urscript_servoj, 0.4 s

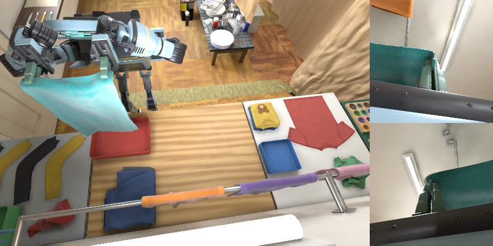R joints 154 26 -67 90 41 -82 -34, 613 -132 1401, 100 2 -3, -3 -1 -100, 5. L joints 154 19 -67 86 37 -85 -31, 613 87 1398, 100 1 -3, 3 1 100, 3. Torso joints 319. Base. Camera 1016 275 1835, -43 8 -90, 14 99 2
servoj([2.6924, 0.4621, -1.1686, 1.5704, 0.7202, -1.4225, -0.5972]) # right
rq_move(244) # right
servoj([2.6881, 0.3287, -1.1664, 1.5043, 0.6473, -1.4911, -0.5479]) # left
rq_move(247) # left
set_torso([0.319])
set_base([0.000, 0.000, 0.0000])

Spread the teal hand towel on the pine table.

servoj([2.6928, 0.4614, -1.1683, 1.5689, 0.7219, -1.4233, -0.5981]) # right
rq_move(255) # right
servoj([2.6883, 0.3285, -1.1662, 1.5034, 0.6481, -1.4913, -0.5485]) # left
rq_move(255) # left
